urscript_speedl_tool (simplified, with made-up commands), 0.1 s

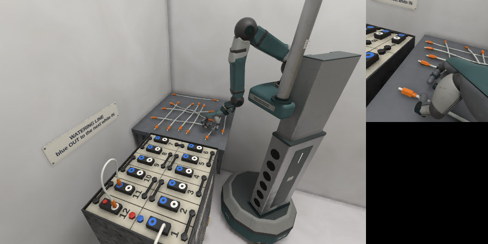R 149 604 846, -23 87 -43, -88 0 48, 14, tips 17 26 107, 17 67 108, 7 43 74. Base. Camera 1479, 0 54 84, 100 1 0

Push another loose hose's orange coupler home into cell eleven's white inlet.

speedl(in_tool([0.000, 0.000, 0.000, 0.00, 0.00, 0.00]), a=5)
rq_move(217)
set_thumb([0.000, 0.000, 0.000])
set_index([0.000, 0.000, 0.000])
set_middle([0.000, 0.000, 0.000])
set_base([0.000, 0.000, 0.00])
